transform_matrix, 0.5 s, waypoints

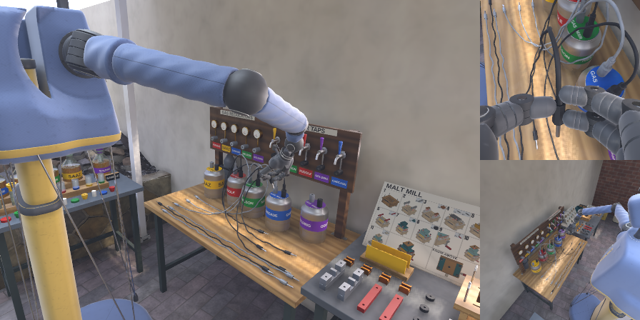R 747 -429 329, 13 59 -80, 97 -23 -2, 5, tips 0 -16 159, 15 8 161, -15 14 161. Base. Camera -210 -1355 845, 61 73 -31, 77 -63 2
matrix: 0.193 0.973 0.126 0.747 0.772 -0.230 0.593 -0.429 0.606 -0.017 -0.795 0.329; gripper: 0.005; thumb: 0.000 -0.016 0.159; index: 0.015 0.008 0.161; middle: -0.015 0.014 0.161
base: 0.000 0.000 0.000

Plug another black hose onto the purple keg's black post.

matrix: 0.274 0.804 0.528 0.802 0.351 -0.595 0.723 -0.538 0.895 -0.013 -0.445 0.327; gripper: 0.000; thumb: 0.000 0.008 0.142; index: 0.015 -0.012 0.147; middle: -0.015 -0.008 0.148
